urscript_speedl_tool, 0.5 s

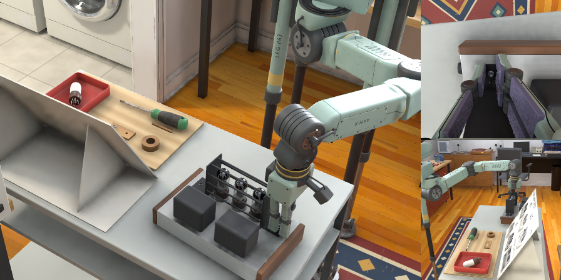R 188 964 876, 0 100 0, -60 0 -80, 14. Base. Camera 1037, 3 65 76, 100 -4 0

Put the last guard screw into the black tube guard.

speedl(in_tool([0.008, -0.015, -0.051, 0.00, 0.00, 0.09]), a=5)
rq_move(216)
set_base([0.000, 0.000, 0.000])
